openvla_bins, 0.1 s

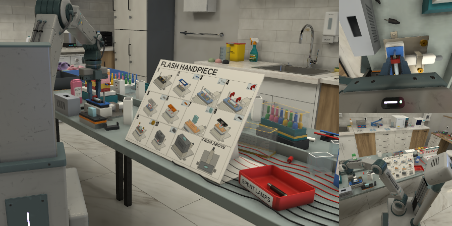R -321 -73 1451, -3 97 26, 76 -15 64, 25. Base. Camera 384, 2 -97 -25

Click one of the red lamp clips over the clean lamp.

128 128 128 128 128 128 32 128 128 128
